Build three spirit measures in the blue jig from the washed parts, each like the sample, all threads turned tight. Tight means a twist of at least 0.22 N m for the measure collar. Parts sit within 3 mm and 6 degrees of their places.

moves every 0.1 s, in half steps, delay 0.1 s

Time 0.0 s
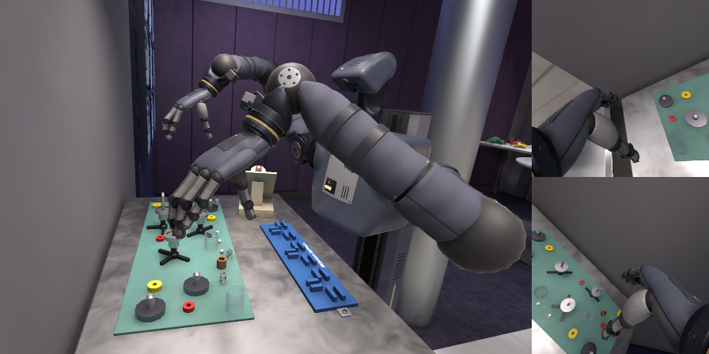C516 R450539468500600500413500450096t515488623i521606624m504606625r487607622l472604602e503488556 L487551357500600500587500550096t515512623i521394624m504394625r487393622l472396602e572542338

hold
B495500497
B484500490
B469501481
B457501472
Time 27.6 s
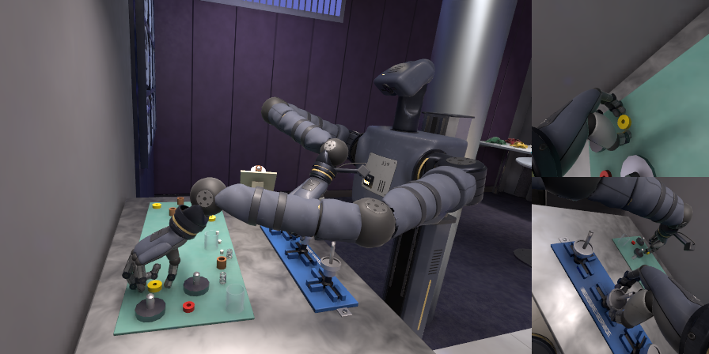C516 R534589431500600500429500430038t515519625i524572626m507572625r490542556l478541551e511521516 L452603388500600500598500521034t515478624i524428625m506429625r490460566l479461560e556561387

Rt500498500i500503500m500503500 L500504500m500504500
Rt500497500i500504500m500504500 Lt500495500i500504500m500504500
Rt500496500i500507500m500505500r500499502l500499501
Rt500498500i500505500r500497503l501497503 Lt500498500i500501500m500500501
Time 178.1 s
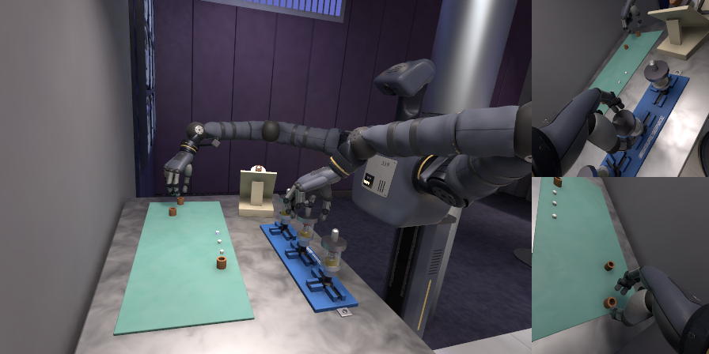C516 R434594507500600500457500410031t515524624i524570625m506569626r490540566l478539560e510544570 L534577431500600500600500497057t515489624i524417626m506417625r490460566l478460559e601507364

L498498501500404500500
L500500500499396498500e422440588
L500500500499392498500
L500500500499392498500e429460595
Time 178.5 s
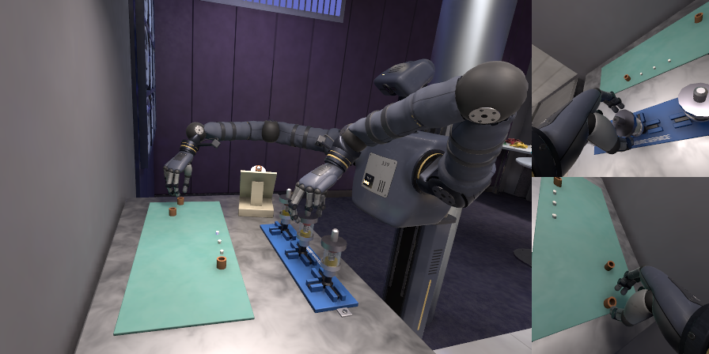C516 R434594507500600500457500410031t515524624i524570625m506569626r490540566l478539560e510544570 L534576430499600501574500567057t515489624i524417626m506417625r490460566l478460559e586495381

L501500502501398497500
L501500502501408497500t500497500i499502500m500503500
L503502501499426498500t500494500i499505500m500505500
L502502499499446498500m500505500e479498534
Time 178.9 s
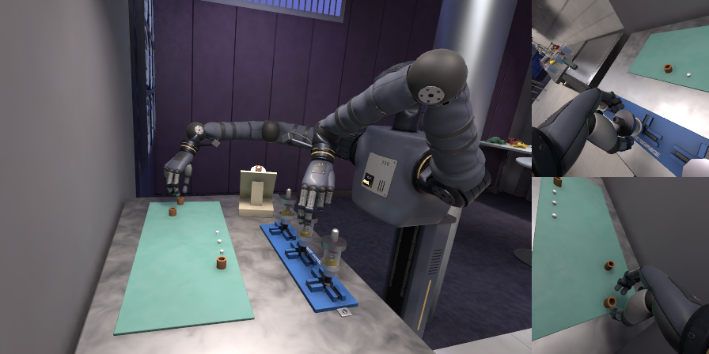C516 R434594507500600500457500410031t515524624i524570625m506569626r490540566l478539560e510544570 L534576431499600500514500599052t515487624i524419626m506420625r490460566l478460559e575492395

L500500500502470499500t500495500i500505500m500505500
L501498502500492500500t500501500i500505500m500505500
L503500501500502500500t500497500i500502500m500502500
L502500499500504500500t501482497i499507499m500507498r500500498l501500498
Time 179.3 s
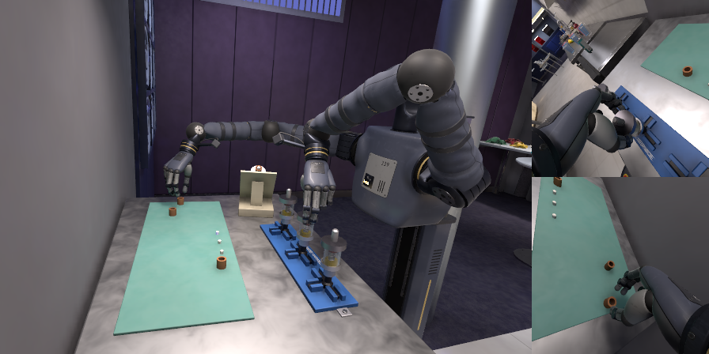C516 R434594507500600500457500410031t515524624i524570625m506569626r490540566l478539560e510544570 L534576431500600500501500600048t515486624i524423626m506424626r490460566l478460559e574492398

L500500500500518500500t503468492i499513497m499512496r500500497
L500500500500538500500t503464489i499516496m499515494l501500497
L500500500500562500500t503466490i499517496m499516495r500500497
L502498499500580500500t502465490i498520496m500518495r500500497l500500498
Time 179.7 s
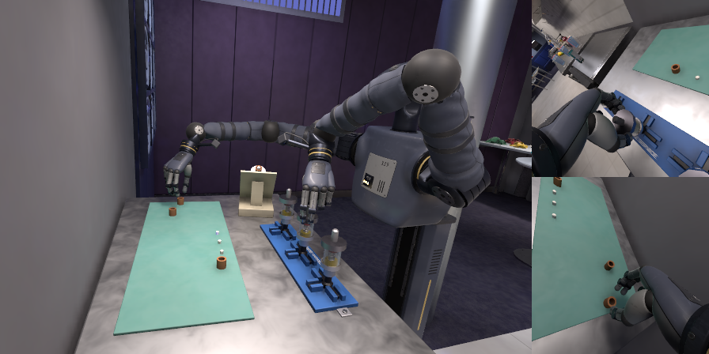C516 R434594507500600500457500410031t515524624i524570625m506569626r490540566l478539560e510544570 L534577431500600500530500596043t516482624i524424625m505424625r490460563l479460556e577492393

L502498499500596500500i498519496m501519494r500500497l500500498e553512430
L499500498501608502500r500500497l500500498
L500500500501612502500e576546399
L502500499501612502500t502464489i497517496m500518494r500499497l500499498
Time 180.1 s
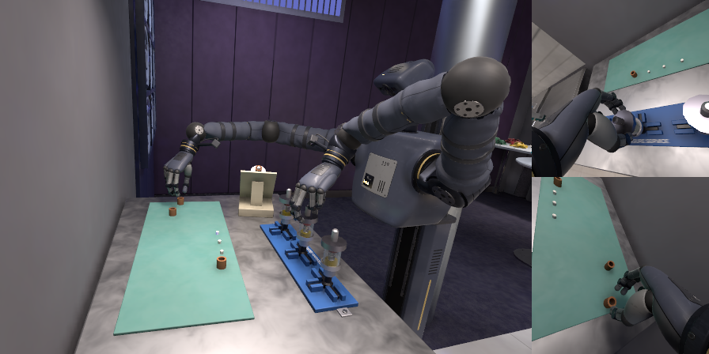C516 R434594507500600500457500410031t515524624i524570625m506569626r490540566l478539560e510544570 L534577431500600501589499546043t516482624i525425625m506424625r491460559l479460554e590499375

L502500499501602502500
L500500500501590502500e564558440
L497500499501584502500t501464489r499499499l500499498
L499500498501580502500
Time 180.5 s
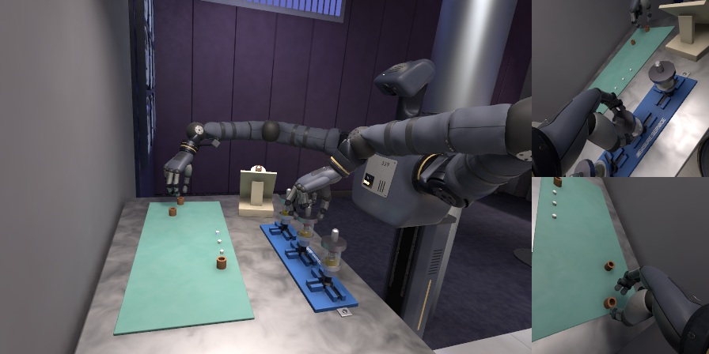C516 R434594507500600500457500410031t515524624i524570625m506569626r490540566l478539560e510544570 L534577431500600500597500475043t516482624i525425625m506424625r490459557l478459552e604512360

L499498498501576502500
L497500499500576500500r500499499e495570473
L497500499502580499500e475592475
L497500499502582499500e463592485
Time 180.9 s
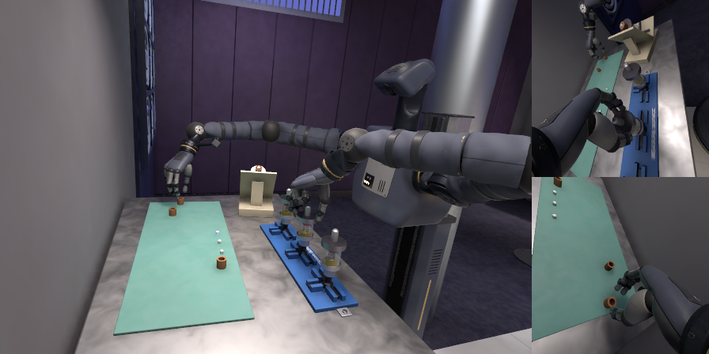C516 R434594507500600500457500410031t515524624i524570625m506569626r490540566l478539560e510544570 L534577431500600499572499430043t516482624i525425625m506424625r490458556l478458551e605521356

L498500501503584501500e451574500
L500502500502588499500
L500502500502582499500
L499500503502566499500
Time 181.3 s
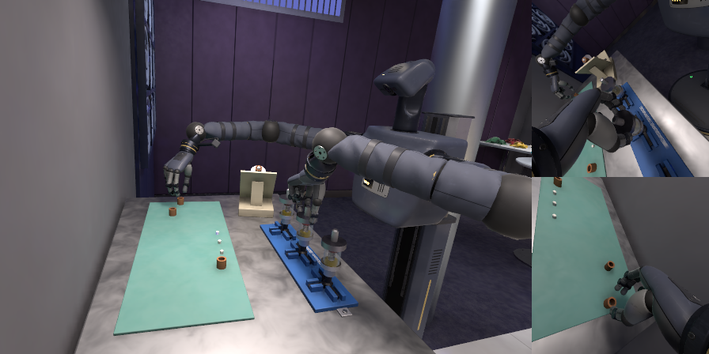C516 R434594507500600500457500410031t515524624i524570625m506569626r490540566l478539560e510544570 L534577431499600500508500400043t516482624i525425625m506424625r490458556l478458551e593538356

L499500503501544497500
L501500502499520498500
Lt501468491i497516497m500516495r500499500
L500500500t500474494i497512498m500513497
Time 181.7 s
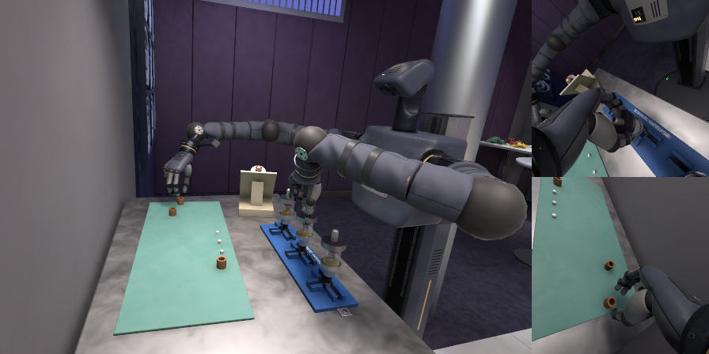C516 R434594507500600500457500410031t515524624i524570625m506569626r490540566l478539560e510544570 L534577431500600500488500401043t515482624i525425625m506424625r490457556l478458551e588539358

hold
L500500500502510499500m500513496
L500500500500532500500
L498500501500548500500t501471492i498515497m500515495e460498522
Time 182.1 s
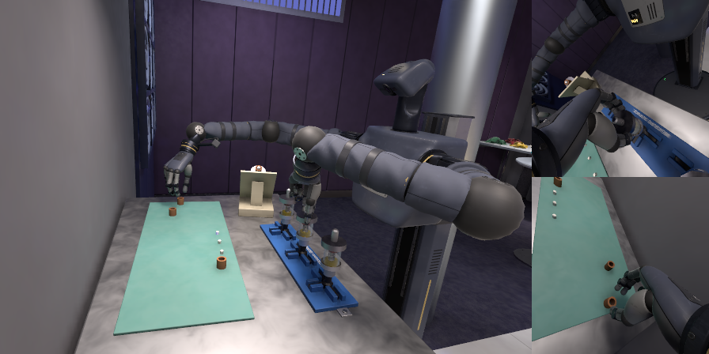C516 R434594507500600500457500410031t515524624i524570625m506569626r490540566l478539560e510544570 L534577431500600501481501402043t515482624i524424625m506424625r490457556l478458551e587540358

L498502501500552500500t501467491i498517497m500517495
L500500500500542500500t502464489i497518496m500518494
L500500500500522500500
Li497518496
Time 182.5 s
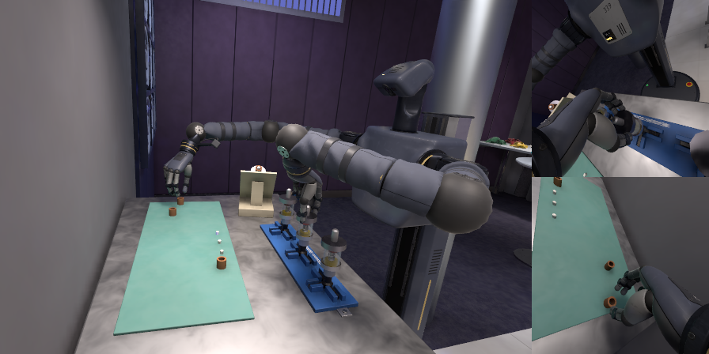C516 R434594507500600500457500410031t515524624i524570625m506569626r490540566l478539560e510544570 L534577431500600501449500414043t516482624i524424625m506424625r490457556l478458551e579540363

hold
hold
L500500500500524500500
L500500500500546500500
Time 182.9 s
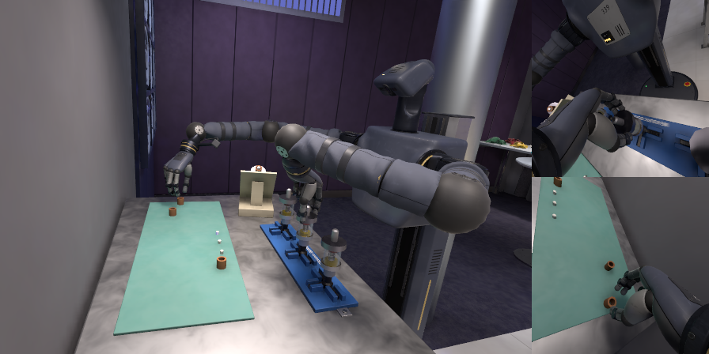C516 R434594507500600500457500410031t515524624i524570625m506569626r490540566l478539560e510544570 L534577431500600500447500415043t516482624i524424625m506424625r490457556l478458551e578540363

L499502503500552500500e463500527
L501500502500550500500
L500500500500532500500t499465489
hold
